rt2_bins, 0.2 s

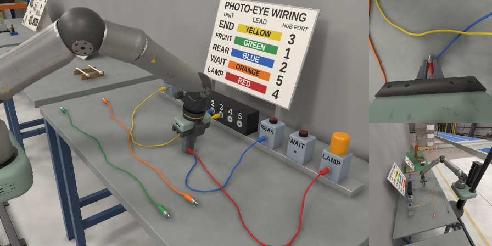R 575 -207 18, 0 21 -98, 100 3 0, 14. Base. Camera -7 -968 573, 54 72 -44, 80 -60 0

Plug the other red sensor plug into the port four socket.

0 128 128 128 128 128 128 255 128 128 128
